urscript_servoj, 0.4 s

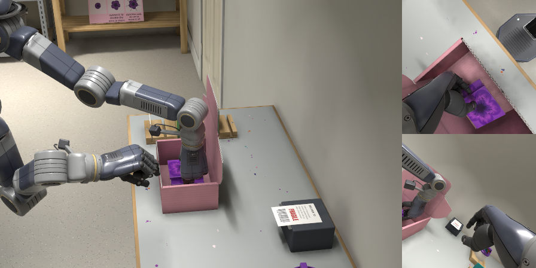R joints -30 16 77 126 49 -87 -49, 456 -281 252, 60 16 -79, 76 20 62, 9, tips 15 29 124, 15 63 125, 6 44 75, -10 40 66, -22 39 60. L joints -25 66 -21 18 13 -87 -59, 568 6 53, 0 69 -72, 0 72 69, 10, tips 15 -30 125, 15 -67 125, 7 -43 70, -10 -40 63, -22 -40 56. Torso joints 666. Base. Camera 426 -1377 1041, 11 84 -53, 99 -13 0
servoj([-0.5197, 0.2741, 1.3378, 2.2002, 0.8506, -1.5147, -0.8587]) # right
rq_move(231) # right
set_thumb([0.015, 0.029, 0.124]) # right
set_index([0.015, 0.063, 0.125]) # right
set_middle([0.006, 0.044, 0.075]) # right
set_ring([-0.010, 0.040, 0.066]) # right
set_little([-0.022, 0.039, 0.060]) # right
servoj([-0.4294, 1.1584, -0.3601, 0.3120, 0.2284, -1.5145, -1.0239]) # left
rq_move(228) # left
set_thumb([0.015, -0.030, 0.125]) # left
set_index([0.015, -0.067, 0.125]) # left
set_middle([0.007, -0.043, 0.070]) # left
set_ring([-0.010, -0.040, 0.063]) # left
set_little([-0.022, -0.040, 0.056]) # left
set_torso([0.666])
set_base([0.000, 0.000, 0.0000])

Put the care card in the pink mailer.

servoj([-0.5207, 0.2733, 1.3382, 2.2007, 0.8508, -1.5142, -0.8582]) # right
rq_move(230) # right
set_index([0.015, 0.064, 0.125]) # right
servoj([-0.4258, 1.1650, -0.3601, 0.3901, 0.2236, -1.5863, -1.0056]) # left
set_thumb([0.015, -0.030, 0.124]) # left
set_index([0.015, -0.065, 0.125]) # left
set_middle([0.006, -0.044, 0.074]) # left
set_ring([-0.010, -0.040, 0.065]) # left
set_little([-0.022, -0.040, 0.058]) # left
